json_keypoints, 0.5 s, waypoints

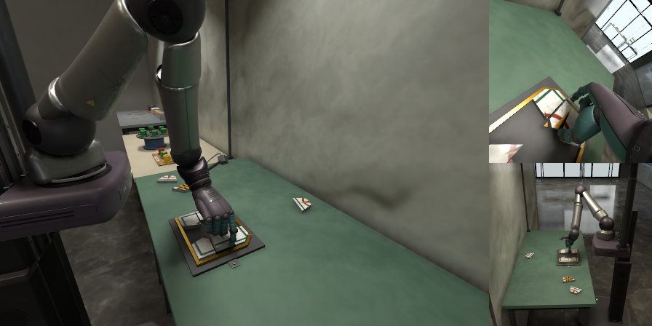R 367 -81 40, 1 -1 -100, 42 -91 2, 42, tips 15 9 124, 16 85 125, 6 45 63, -10 42 56, -22 42 51. Base. Camera 259 -557 425, 32 88 -35, 94 -34 0
{"arm": {"points": [366.2, -78.8, 160.1, 354.0, -52.6, 39.7, 379.9, -108.5, 40.6], "thumb": [15.0, 8.5, 124.2], "index": [15.5, 85.0, 125.3], "middle": [6.4, 45.3, 62.7], "ring": [-10.4, 42.2, 56.2], "little": [-22.0, 41.5, 51.0]}, "base": [0.0, 0.0, 0.000]}

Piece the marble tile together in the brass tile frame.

{"arm": {"points": [366.7, -81.6, 152.7, 357.7, -62.1, 32.4, 377.2, -104.4, 33.1], "thumb": [16.4, 32.2, 121.3], "index": [17.1, 62.3, 122.3], "middle": [6.5, 45.4, 62.7], "ring": [-10.6, 42.5, 56.0], "little": [-21.5, 41.5, 50.9]}, "base": [0.0, 0.1, 0.000]}
